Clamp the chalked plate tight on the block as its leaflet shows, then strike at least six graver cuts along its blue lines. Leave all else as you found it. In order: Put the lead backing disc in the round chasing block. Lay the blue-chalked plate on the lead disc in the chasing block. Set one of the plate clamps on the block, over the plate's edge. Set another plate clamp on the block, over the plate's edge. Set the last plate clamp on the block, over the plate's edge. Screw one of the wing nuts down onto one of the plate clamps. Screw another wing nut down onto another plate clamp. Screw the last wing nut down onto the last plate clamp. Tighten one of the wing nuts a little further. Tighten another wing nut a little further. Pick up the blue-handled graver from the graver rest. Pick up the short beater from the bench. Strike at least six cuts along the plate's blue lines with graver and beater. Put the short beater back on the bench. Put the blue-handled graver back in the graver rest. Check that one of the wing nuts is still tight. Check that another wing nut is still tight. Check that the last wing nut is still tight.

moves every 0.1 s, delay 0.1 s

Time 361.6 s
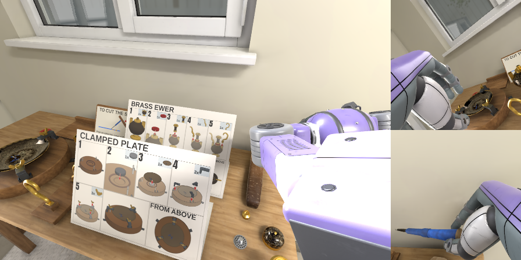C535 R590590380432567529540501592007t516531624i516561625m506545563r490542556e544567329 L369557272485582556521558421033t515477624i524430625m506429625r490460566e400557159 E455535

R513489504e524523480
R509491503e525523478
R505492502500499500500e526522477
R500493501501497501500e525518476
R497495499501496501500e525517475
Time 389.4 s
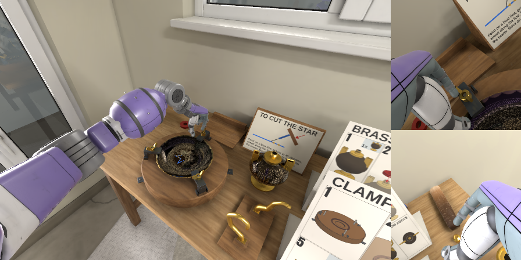C540 R664582211475566570597517519023t515520624i515573626m507543574r490540566e584562148 L502610382501600500425500433023t515482625i514431625m506457574r490460566e436568310 E522540

L510500498500513499500i501486501
L512500496500511500500i501485501
L514500495499507500500i501484501
L502500500500500500500i502482501
Li502481501
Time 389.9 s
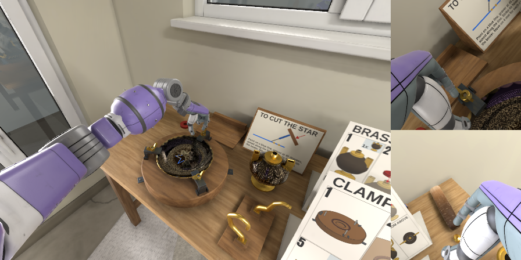C540 R664582211475566570597517519023t515520624i515573626m507543574r490540566e584562148 L502610382500600500416500446022t515482625i515431625m506457574r490460566e439566311 E522540

Li502481500
L505500498
hold
hold
Li501487500
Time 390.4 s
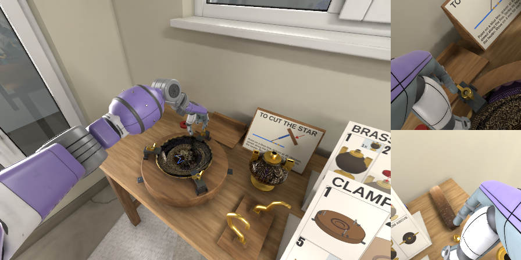C540 R664582211475566570597517519023t515520624i515573626m507543574r490540566e584562148 L500610383500600500417500444027t515482625i516423625m506457574r490460566e437566311 E522540

L507500498i501488500
L508500497
L510500496
L511500495i500488501
L512500495i501489501
L512500494
